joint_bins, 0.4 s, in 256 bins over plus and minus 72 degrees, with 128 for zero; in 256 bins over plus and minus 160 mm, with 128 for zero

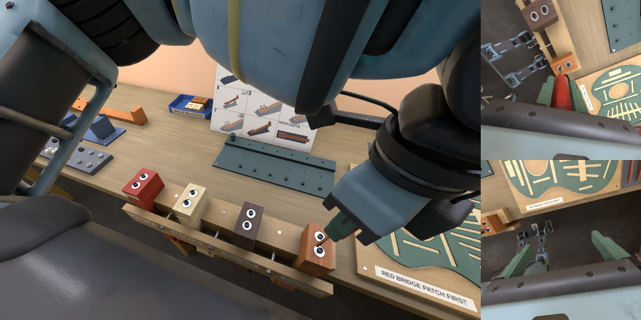R joints 39 114 23 126 131 -102 43, 291 -365 302, 0 0 -100, 0 -100 0, 110. L joints 144 2 -87 104 118 -87 -26, 322 -71 218, 0 1 -100, 79 -62 -1, 26. Torso joints 405. Base. Head 20 48. Camera 188 27 448, 63 23 -74, 34 -94 0

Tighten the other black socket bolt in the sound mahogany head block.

128 128 128 128 128 128 128 255 139 128 118 127 138 138 199 0 128 128 128 128 128 128
